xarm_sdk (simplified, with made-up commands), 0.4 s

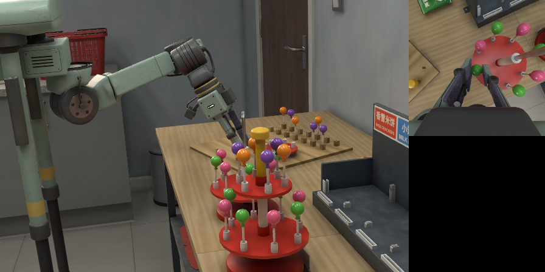R 633 -289 151, 43 -18 -89, -42 -91 -2, 22. Base. Camera 358 -1520 544, 14 95 -28, 98 -17 -6
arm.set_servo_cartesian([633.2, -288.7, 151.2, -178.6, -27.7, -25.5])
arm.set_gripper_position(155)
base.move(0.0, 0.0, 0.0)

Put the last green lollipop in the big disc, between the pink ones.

arm.set_servo_cartesian([633.2, -288.7, 144.2, -178.8, -27.6, -25.4])
arm.set_gripper_position(122)
base.move(0.0, -0.1, 0.0)
